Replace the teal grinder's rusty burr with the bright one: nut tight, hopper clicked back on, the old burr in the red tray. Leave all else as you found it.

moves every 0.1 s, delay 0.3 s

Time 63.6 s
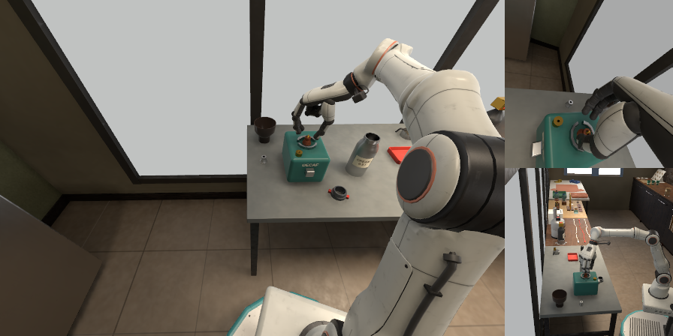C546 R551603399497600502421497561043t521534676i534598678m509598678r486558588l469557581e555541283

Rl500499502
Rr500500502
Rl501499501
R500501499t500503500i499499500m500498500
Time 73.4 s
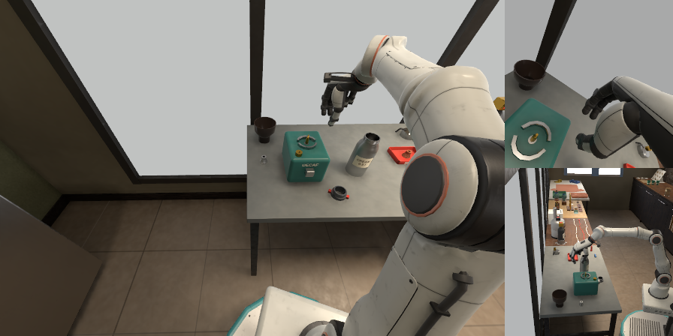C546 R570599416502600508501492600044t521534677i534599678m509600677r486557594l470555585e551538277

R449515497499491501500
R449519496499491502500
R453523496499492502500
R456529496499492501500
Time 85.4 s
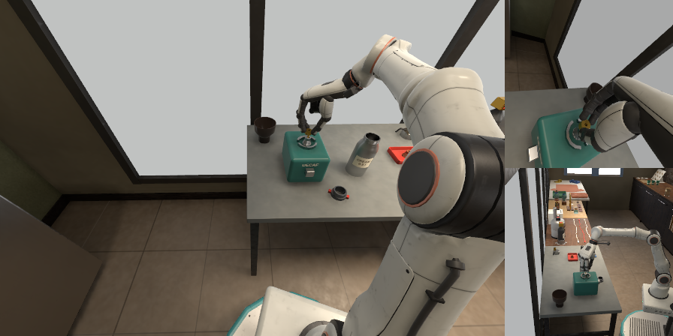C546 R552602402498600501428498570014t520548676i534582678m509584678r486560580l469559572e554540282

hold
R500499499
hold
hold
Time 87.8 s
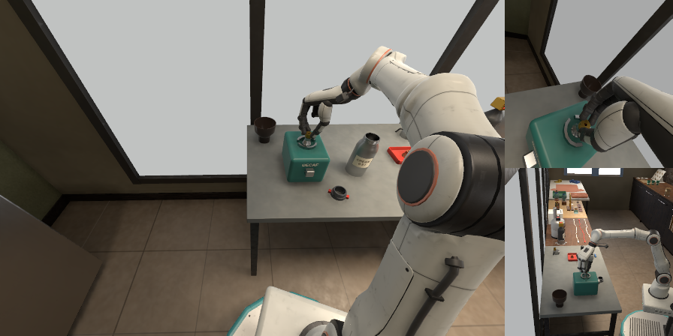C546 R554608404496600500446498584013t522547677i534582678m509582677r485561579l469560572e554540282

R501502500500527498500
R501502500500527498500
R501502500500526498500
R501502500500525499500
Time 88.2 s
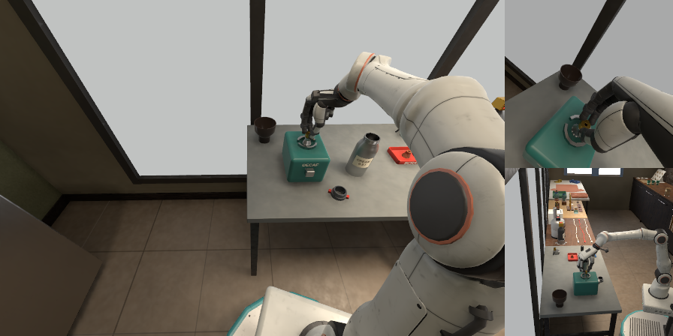C546 R553608404496600502487498599013t521547676i534581678m509583677r485561579l469560572e549535271

R501502500500525499500
R501502500500527498500
R501502500499530498500
R502502500499532498500
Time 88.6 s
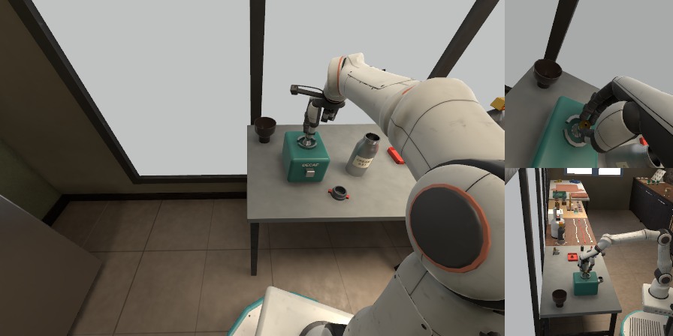C546 R553607404497600503524498597013t521547676i534581677m509582677r485561579l469560572e546534267

R502502500500532498500
R502502500500530498500
R502502500499520499500
hold
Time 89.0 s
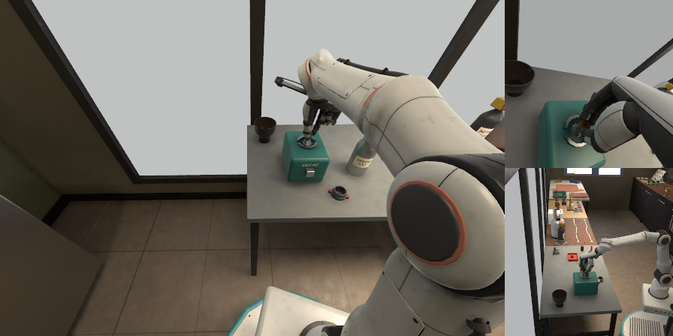C546 R553607404499600504564498577014t520547676i534581677m509582677r485561579l469560572e543535270

hold
R503502501498500500500t504513497i498495499m500497499
R504502501496500500500t502506499i499498500m500499500
R505503502t500499500i500501500m500501500
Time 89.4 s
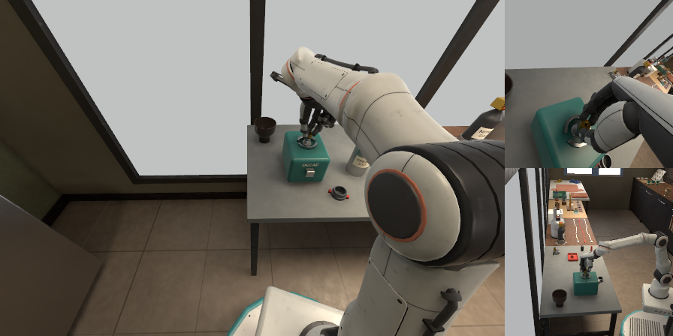C546 R553608404500600504580498560013t520547676i534580677m509582677r485561579l469560572e541537276

R506504502
R507506504t500500499i501503500m500503500
R508506506t500501499i500503500m500503500
R506504512500496500500t500501499i500506500m500506500r500500501l500500501
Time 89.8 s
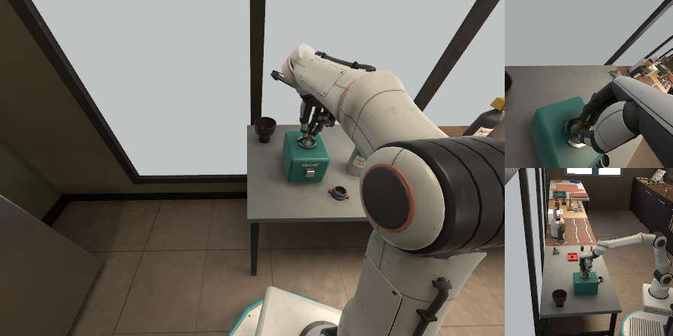C546 R554608405500600500580500560017t520543677i534580677m509582677r485561579l469560572e541538278

R503502518500491500500t502499499i500512501m500511501r500499502l500499502
R505502520501489500500i500512501r500497509l501497507
R510501518501489500500t505507498r500498506l502495507
R515499510501489500500t502510498m500502500r501496506l501498507
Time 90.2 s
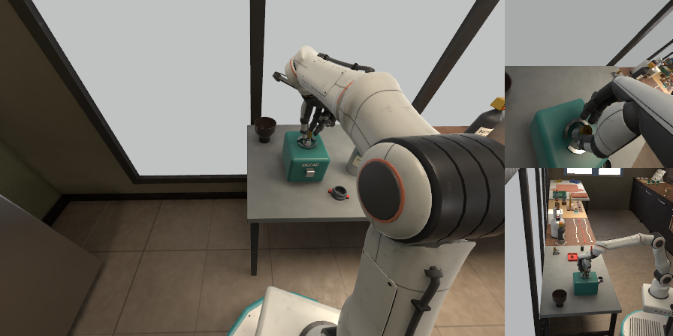C546 R555610408499600500579501562031t517533677i534584677m509586677r485561580l469560572e542539281

R517498503502488500500t499510498r500498505l500500504
R515499494502488500500t496507499l500501504
R511499488501488500500t493503500r500500503
R503500484501489500500t491497501r500501502l501500502
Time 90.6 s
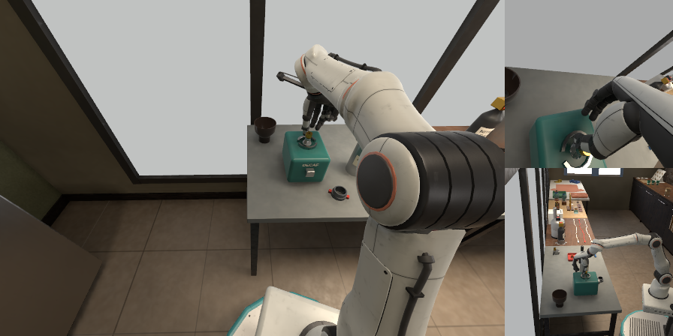C546 R559610415500600499566501575040t528534676i534596678m509596678r486557588l469555581e543540284

R496500483501489500500t493493501r500501502
R488500486500488501500t495489502r500501502
R483500491500488501500t499488502
R480500498500489500500t502489502
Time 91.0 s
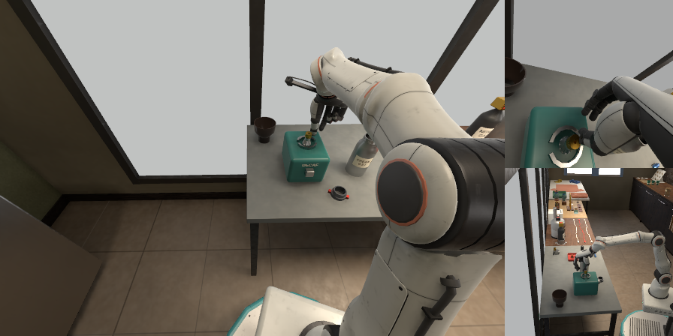C546 R562610411500600500553500585029t520546674i534596678m509596678r486556592l469556584e545538278

R480500505500489500500t506492502
R483500512500489501500t509497501
R490499516501489501500t510503501
R499499517501489501500t508508500
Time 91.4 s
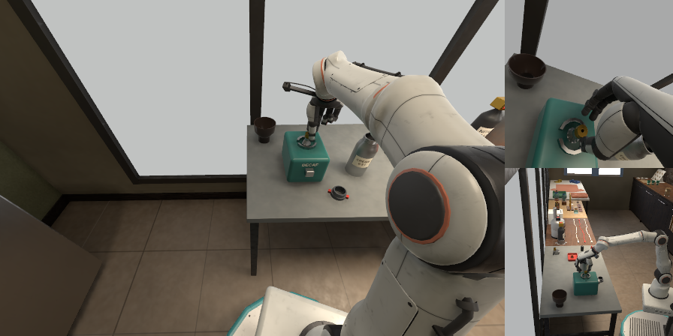C546 R555610409501600500537500593044t513530676i534596678m509596678r486557594l470556584e545536273

R507499515501489501500t504511499
R512499509501489501500t500512498
R515499501501489501500t496510498
R515499494501488500500t491508499
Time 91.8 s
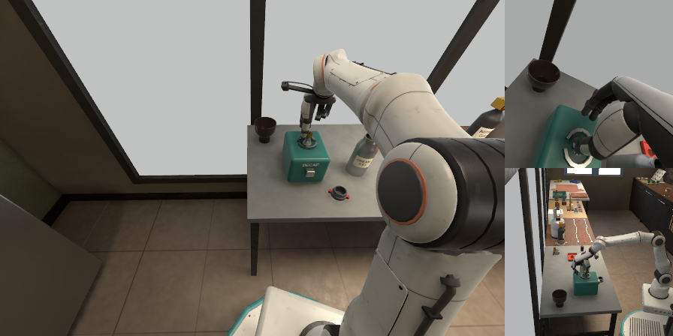C546 R552610415500600499521501598049t527526678i534596678m509596678r486557594l470556584e545538278

R513500487501488500500t488501500
R504501482501488501500t489494501
R496501481500488501500t493488502
R488500484500488501500t498487502
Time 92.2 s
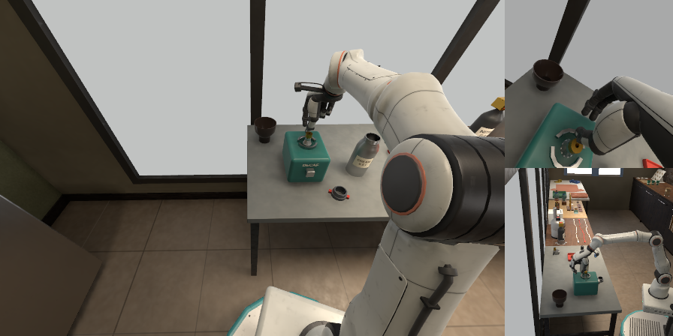C546 R557610415500600500505500600028t527547674i534596678m509596678r486557594l470556584e548539280

R483500488500489501500t502488502
R480500495500489500500t506491502
R480499503500489500500t509497502
R484499510500489501500t509502501
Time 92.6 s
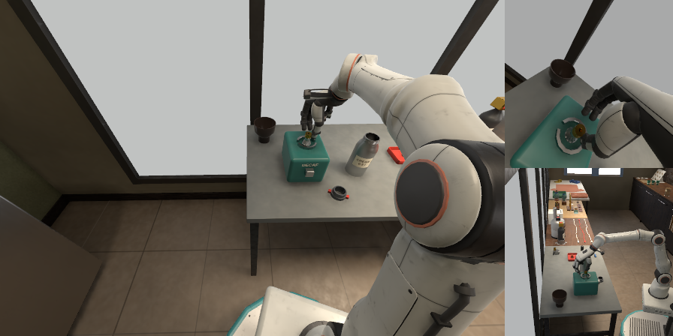C546 R554610409500600500488500599038t513536676i534596678m509596678r486557594l470556584e548537275

R490499514500489501500t508508500
R498500515500489501500t504513499
R506500513501489501500t499516498
R513499508501488501500t494514498
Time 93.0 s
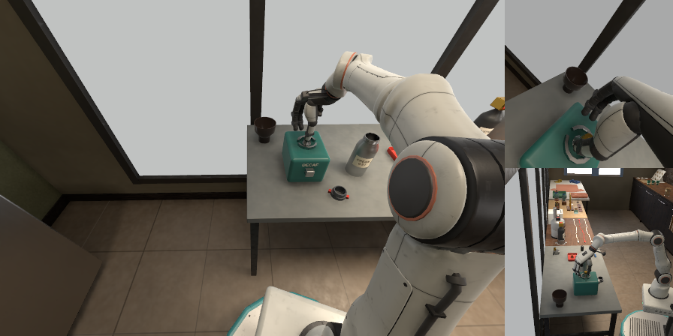C546 R547610411500600500471500596053t523522678i534596678m509596678r486557594l470556584e548538278

R517499501501488500500t490510498
R517499493501488500500t488501499
R513501486500488501500t490493500
R505501481500488501500t493488502
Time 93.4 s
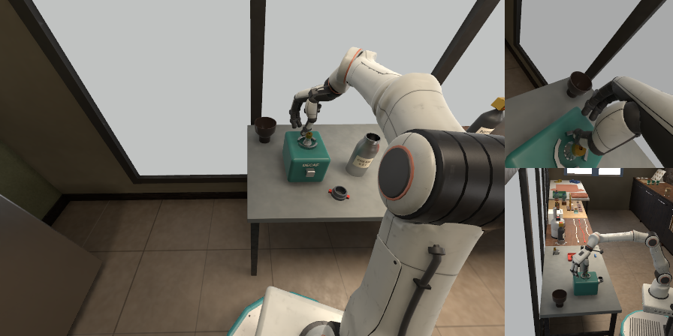C546 R549610415500600500456500590031t530543676i534596678m509596678r486557594l470556584e551541286

R497500480500489501500t498486503
R489499482500489501500t501488502
R483499486499489501500t506492502
R480499493499489500500t508497501
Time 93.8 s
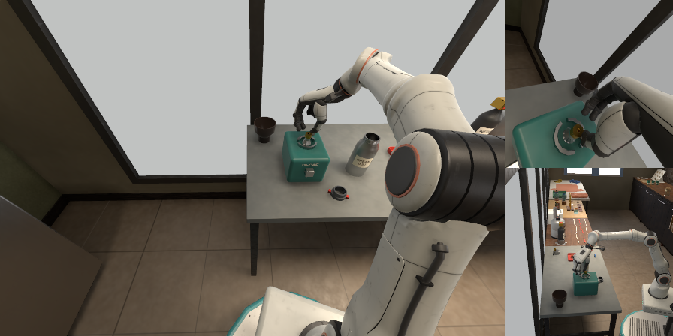C546 R553611410500600501442500581033t514541675i534596678m509596678r486557594l470556584e553542286

R481499501500489500500t509502501
R485500508500489501500t507507500
R491500513499488501500t504512499
R499500514500488501500t499515498
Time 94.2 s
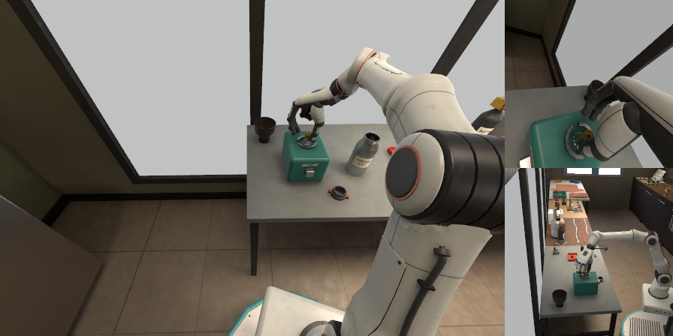C546 R546610406500600501429500571050t518524678i534596678m509596678r486557594l470556584e552541285

R506500513501488500500t493516498
R514500508501488500500t490512498
R518500502501488500500t487504499
R519501493500488500500t488495500
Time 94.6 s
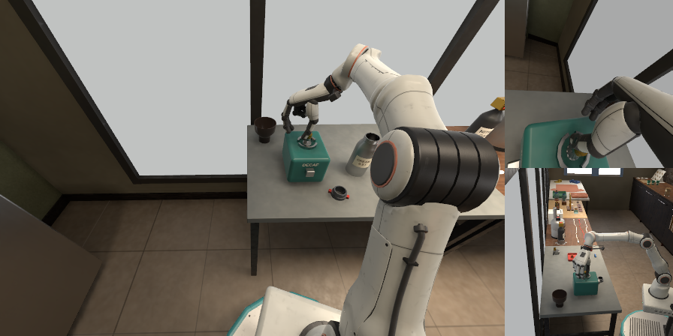C546 R543610411499600500419500558042t535532677i534596678m509596678r486557594l470556584e554546294

R515501485500488501500t490488502
R510501478500488501500t495484503
R506500476499489501500t501485503
R508496485499494501500t506489503
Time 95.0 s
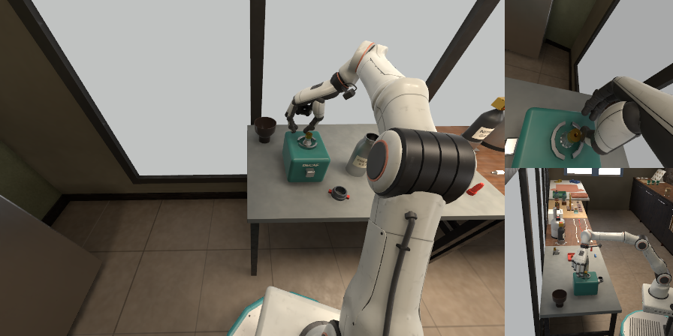C546 R549610410500600501410500543025t518550673i534596678m509596678r486557594l470556584e557551300

R513494496500498501500t507495502
R511496500t505502501
Rt503506500
Rt502506499
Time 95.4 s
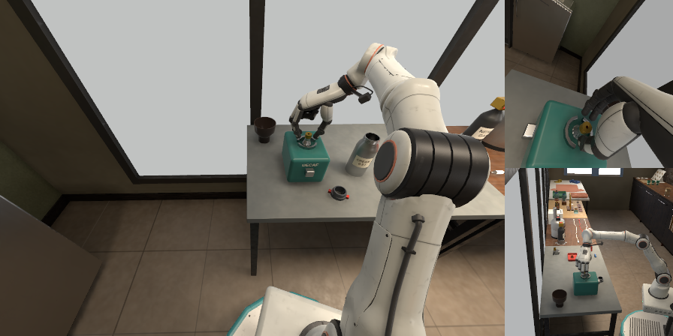C546 R552610404499600501405499532043t517531677i534596678m509596678r486557594l470556584e558550298

hold
Rt501505499i500496499m500497500
R500498499t500509500i500490500m500492500
Rt500511500i500487500m500488500
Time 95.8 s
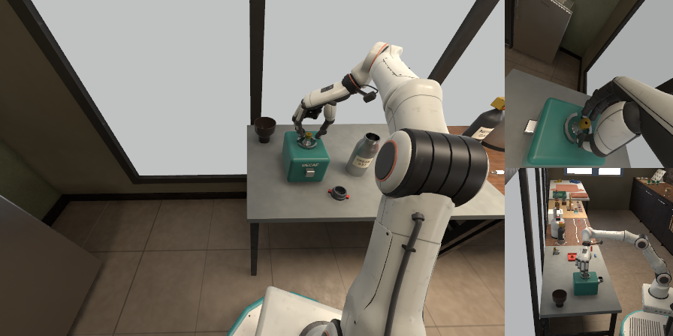C546 R554609404498600501405498532038t521536677i534596678m509596678r486557594l470556584e560551299

Rt500510500i500488500m500488500
Rt500510500i499498500m500495500
Rt500499500i499497499m500499500
Rt501511496i498491497m499494497r500500498l500500499
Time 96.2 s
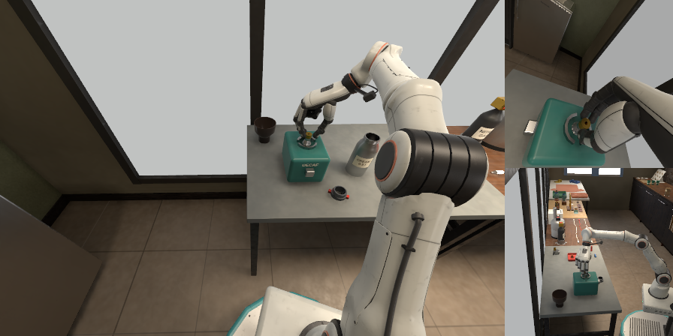C546 R554609404499600501405498532023t521544677i534588679m509589678r486557594l470556584e559551299

Rt502524490i497483494m499487493r500500496l501500496
Rt504535485i496479492m499482491r500500496
Rm499484492r500500496l501501496
Ri496479493r500500496l501501496
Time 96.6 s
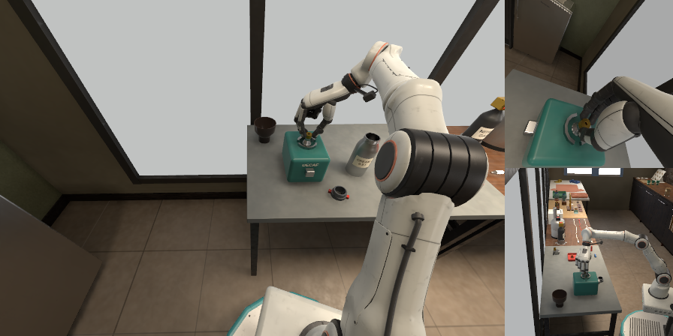C546 R554609404499600501405498532014t522549676i534585679m509583678r486557593l470556584e560551299

Rr500500496
Rt504532487i496479492r500501496l500501497
R500498499500500500500r500501496l500501497
hold
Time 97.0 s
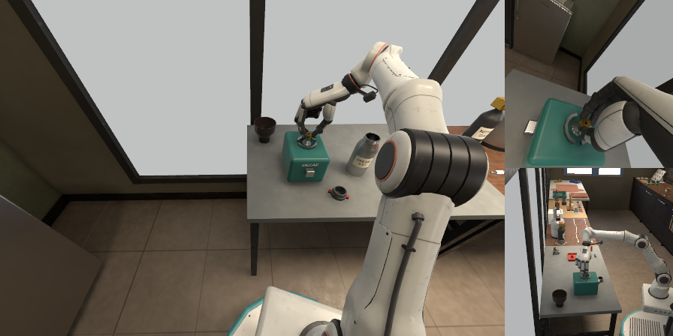C546 R554609404498600501405498532011t522550676i534584679m508582677r486557587l470557578e560551299

Rr499501496l500501497
hold
hold
R500498499500502500500t503533486m500485493r500502499l500501499
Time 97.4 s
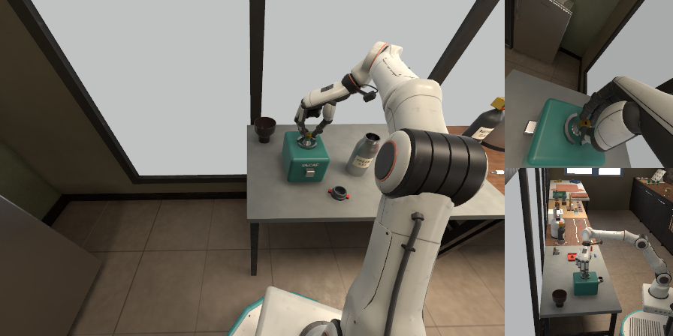C546 R554609404498600501405498532011t522550676i535583679m508582677r486558583l470558575e560551299

R500498499500512500500
R500498499500524500500
R500499498500532499500r499502499
R500499498501536499500
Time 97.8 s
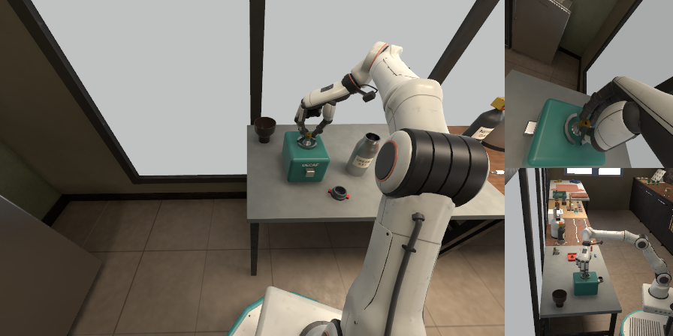C546 R554609404498600500406498535011t521550676i535583678m509582677r486559580l469560573e559551299

R500499498501536499500
R500499498501535499500
R500499499500533499500
R500499499500529499500
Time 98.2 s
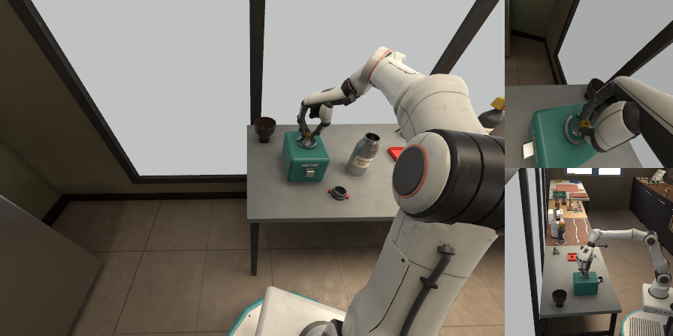C546 R554609404498600501433498575011t520550676i535582678m509582677r485561580l469560573e555542285

R500500499501526498500t505534486
R500500499500526498500
R500500499500525499500
R500500499500525499500
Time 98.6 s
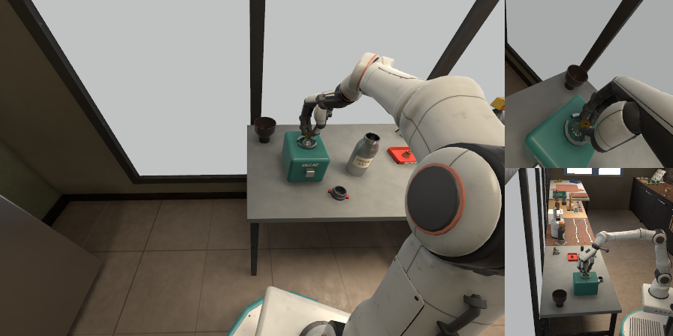C546 R554609404498600501470498595012t520549676i535582678m509582677r485561579l469560573e550536273

R500500499499525498500
R500500500499526498500
R500500500499528499500
R501500500499530499500t507535486
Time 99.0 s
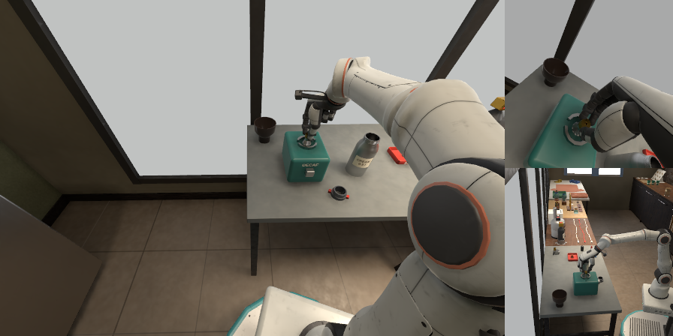C546 R553609404499600502513498599012t520549676i535582678m509582677r485561579l469560573e546534267

R501500500499531498500
R501500501499535498500
R501500501499540499500
R501500501499542499500
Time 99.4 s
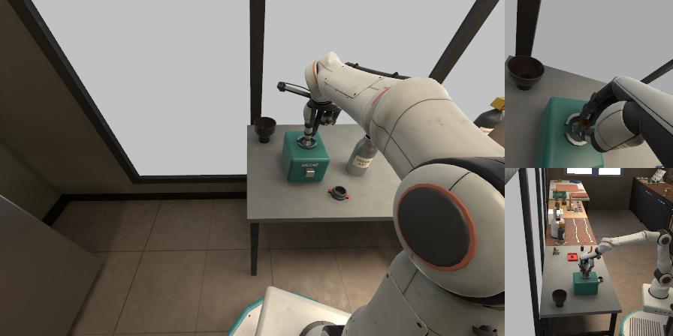C546 R553609404500600502553498585012t520549676i535582678m509582677r485561579l469560573e544535268

R501500501498539499500
R502500501498536499500
R502499501498531499500t511535486
R502500500499520499500
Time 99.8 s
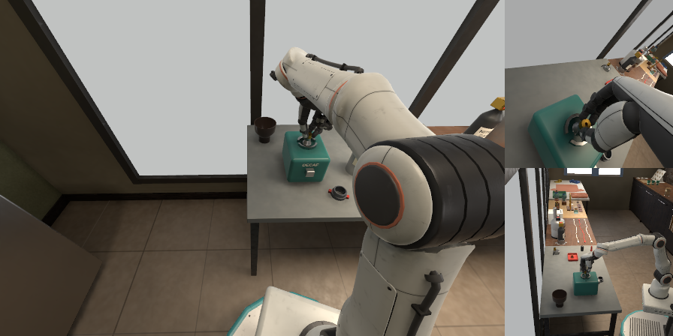C546 R553609404501600502591499542011t518549676i535581678m509583677r485561579l469560573e540538280

R502500499499509500500t515534486i495484493
hold
hold
R502498499t515530489i496486495m498485494
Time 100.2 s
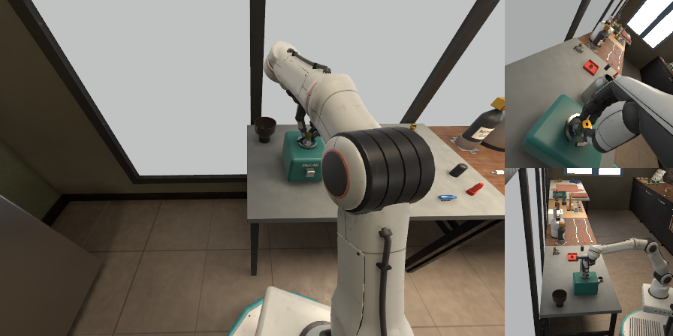C546 R553609404502600502600498507011t514549675i535579677m510584678r485561579l469560573e536546294

Rt506513497i498494498m499494498
R502497499t500499500i501500500m501500500
R502496498t500499500i500501500m501501500
R502491498t501499500i500502500m501502500
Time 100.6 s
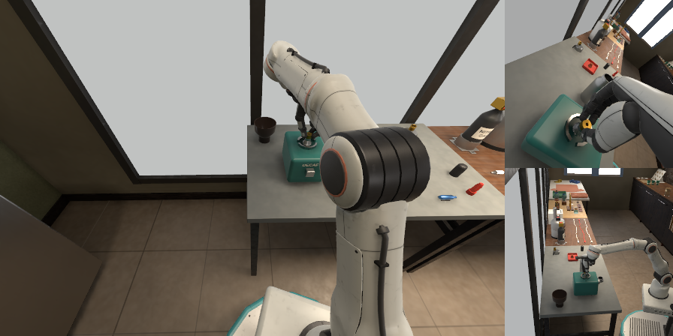C546 R553609404501600501600499506012t515549675i534580678m509584678r485561579l469560573e536547295

R502485497t501499499i500502499m500502499
R507482491500498500500t501497500i500505500m500504500r500500501l500500501
R514484483500495500500t503491500i500512500m500510500r500500504l500500504
R522495472500493501500t505487501i499516501m500514500r500498505l501497507
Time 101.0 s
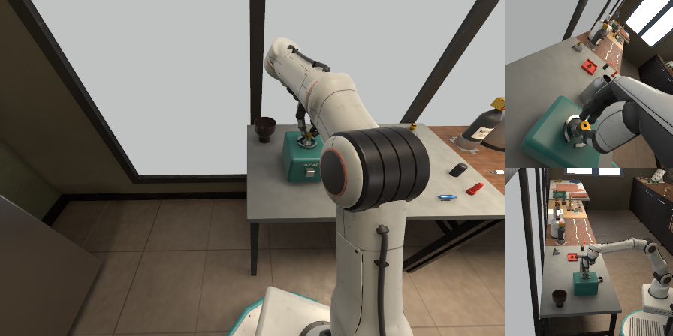C546 R553606404501600501600499506016t514546676i534582678m510585678r485561579l469560573e536547295

R528509465499492501500t505484501i499518500m499517500r500497509l502495506
R531518462499492501500t503483500i499518500m499517500r500498506l501496505
R531522462500492501500t502486500i500514500m499513500r500501505l501498504
R528525464500493500500r500500503
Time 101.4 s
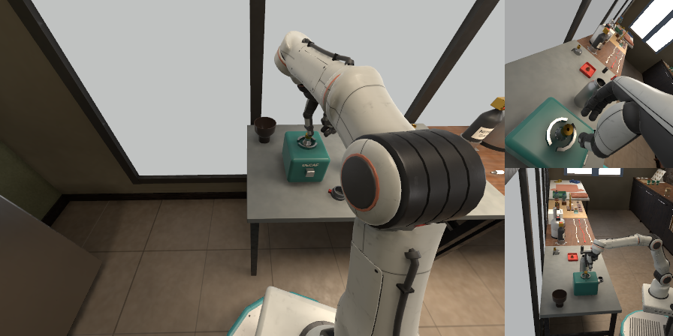C546 R560603396501600500599499514039t518536676i534596678m510597678r486560584l469558578e539541286

R527528465500493500500m500503500r500500503l501500503
R525531468500494500500
R524533471500494500500i500501500r500499502
R520534476500495500500
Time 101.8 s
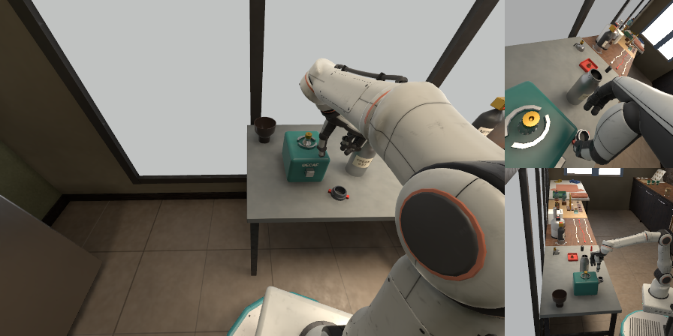C546 R573614380499600500597501526071t521520676i534612678m509613678r486558591l470555583e544534267

R515534481500496500500
R509530487500497500500
R505526493500498499500r500500501
R502518497
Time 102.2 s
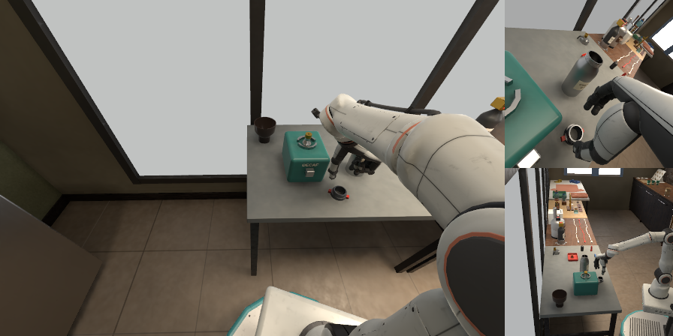C546 R582629369498600500594501534073t521519676i534613678m509613678r486557593l470555584e545532256

R501513499
R500505499500500500500
R500501499
hold
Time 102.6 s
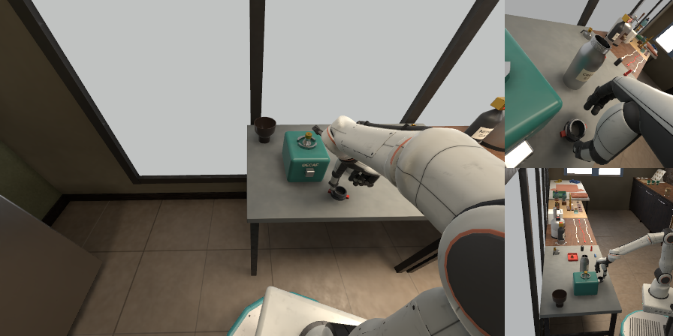C546 R584639367499600500593501537073t521519676i534613678m509613678r486557594l470555584e545532256

hold
R501511500t500506500i500494500m500495500
R501522500t500512500i500489500m500489500
R500523500t500512500i500488500m500488500
R500515500t500510500i500488500m500488500
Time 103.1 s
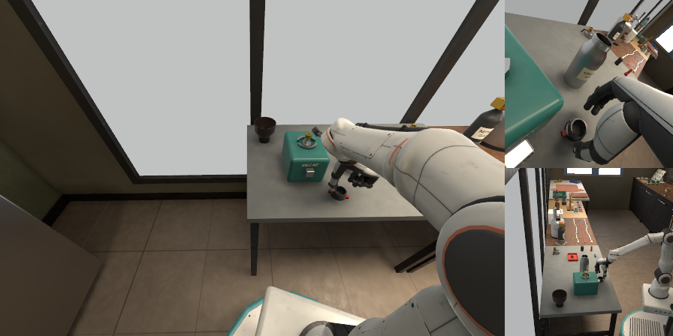C546 R584640367499600500593501537073t521519676i534613678m509613678r486557594l470555584e545532257

R500508499t500509500i500488500m500488500
Rt500504500i500495500m500495500
Rt501502499i499498499m500499499
Rt502514497i498494498m500495497r500500496l500501497
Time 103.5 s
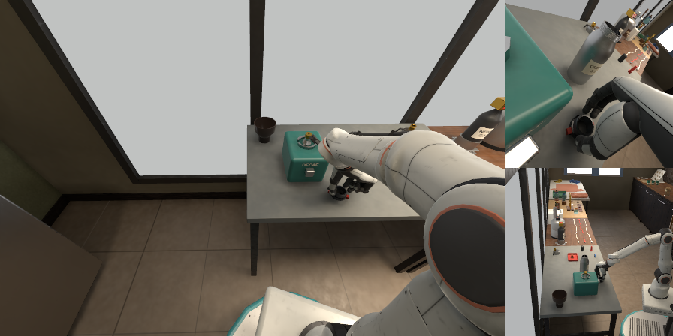C546 R584648367499600499593501537048t521531676i534600678m509601678r486557594l470555584e546533261

Rt502524494i498489497m500490496l501501496
Rt502526494i498487497m500488496r500500496
Rt502527494i498486497m500486496r500500496l501501496
R501498499r500500496
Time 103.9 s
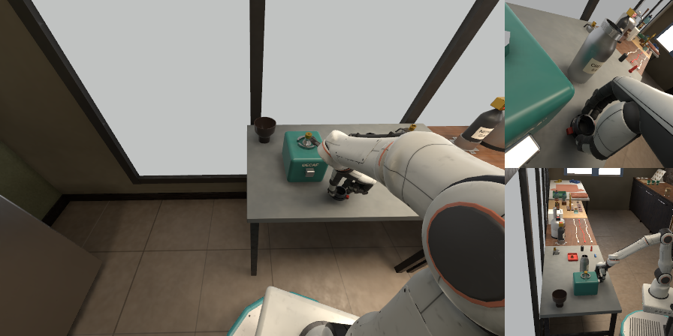C546 R584649367499600500593501537044t521532676i534597678m509598678r486557593l470555584e546533262

R501492499t502526493r500501496l501501497
R500483500r500501496l500501497
R500469501
R499458502500499500500i498485496m499485494r500501496l500501497
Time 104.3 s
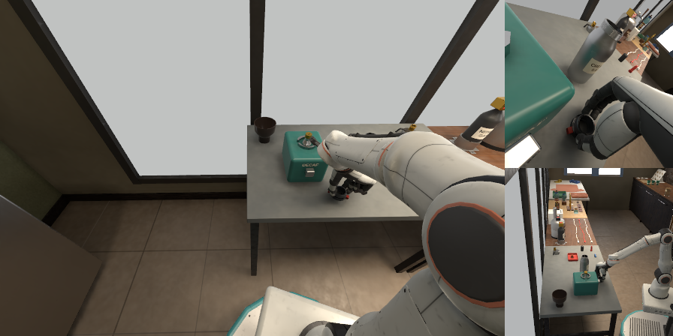C546 R584649367499600499593501537042t521534676i534597678m509598678r486557587l470557578e546533261

R497452503500497500500
R495448506500496500500r499501497l500501497
R492447510500496501500
R489448514500495501500r499502498l500501499
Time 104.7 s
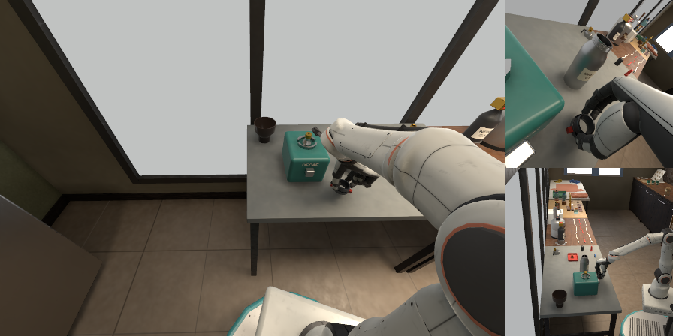C546 R584638367499600500593501537042t521534676i534597678m509598679r486558583l470558575e545532256

R485452517500494500500
R482455522500492500500
R478461527500491500500
R475467531500490501500
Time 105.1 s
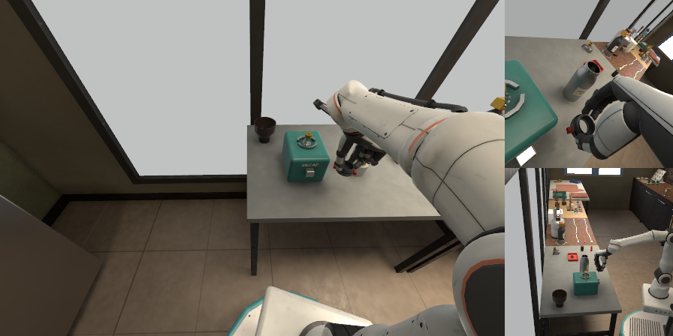C546 R580615371499600500590501543042t521534676i534597678m508598678r486559580l469559572e545532252

R471476534500489501500
R469484536501488501500
R469493537501488501500
R473500533501489500500
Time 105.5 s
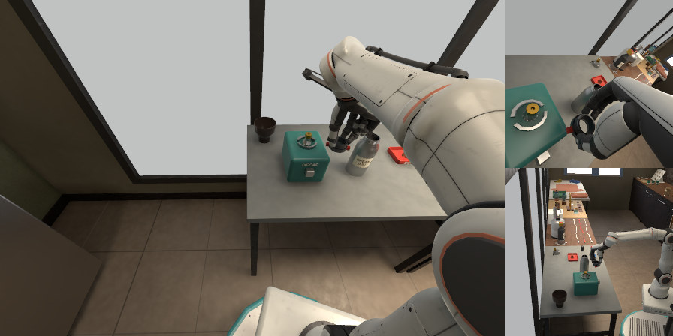C546 R571598383499600499584501554042t521534676i534597678m508598678r485560580l469559572e544533258

R478507526501490501500t501525493r500501499
R483511519502492501500
R492512510502495501500
R498510502
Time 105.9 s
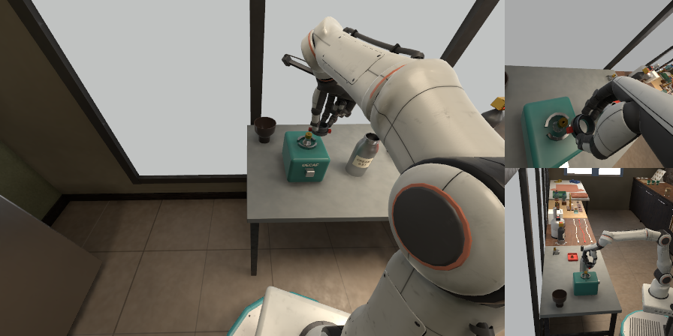C546 R558595398500600498573501568042t521534676i534597678m508598678r485560580l469559572e543535270

R501505498501499501500
R501501498
hold
hold
